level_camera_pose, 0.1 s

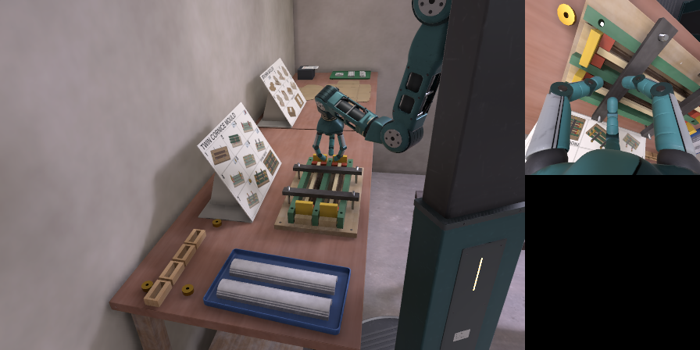R 199 591 1215, 0 100 -1, -27 0 -96, 34, tips 0 -25 152, 22 13 152, -22 13 152. Base. Camera 701, -4 47 88, 100 8 0
R550648554500600499473500404034t500500500i500500500m500500500 B500500500

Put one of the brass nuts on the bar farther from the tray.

R558648565501600500473500404035t500499500i501500500m499500500
